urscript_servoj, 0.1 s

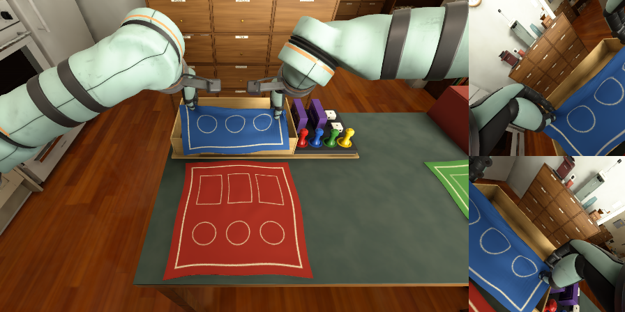R joints 131 54 -103 95 -122 70 -124, 656 -91 104, 0 0 -100, 100 0 0, 0, tips 10 37 102, 16 49 105, 2 50 105. L joints 95 48 -49 99 83 -111 99, 659 94 127, 12 0 -99, -99 -1 -12, 0, tips 14 -38 102, 19 -47 105, 2 -44 103. Torso joints 94. Base. Head 0 28. Camera 267 0 402, 66 0 -75, 0 -100 0
servoj([2.2812, 0.9439, -1.8020, 1.6557, -2.1288, 1.2255, -2.1609]) # right
rq_move(254) # right
set_thumb([0.010, 0.037, 0.102]) # right
set_index([0.016, 0.049, 0.105]) # right
set_middle([0.002, 0.050, 0.105]) # right
servoj([1.6510, 0.8303, -0.8469, 1.7276, 1.4416, -1.9401, 1.7194]) # left
rq_move(255) # left
set_thumb([0.014, -0.038, 0.102]) # left
set_index([0.019, -0.047, 0.105]) # left
set_middle([0.002, -0.044, 0.103]) # left
set_torso([0.094])
set_base([0.000, 0.000, 0.0000])
set_head([0.0019, 0.4878])

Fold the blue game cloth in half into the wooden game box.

servoj([2.2682, 0.9283, -1.8007, 1.6187, -2.1236, 1.2127, -2.1763]) # right
rq_move(255) # right
set_thumb([0.017, 0.062, 0.088]) # right
set_index([0.017, 0.030, 0.096]) # right
set_middle([0.004, 0.039, 0.100]) # right
servoj([1.6446, 0.8150, -0.8453, 1.6891, 1.4054, -1.9061, 1.6804]) # left
set_thumb([0.017, -0.062, 0.088]) # left
set_index([0.016, -0.027, 0.095]) # left
set_middle([0.004, -0.038, 0.099]) # left
set_base([0.000, 0.000, 0.0001])
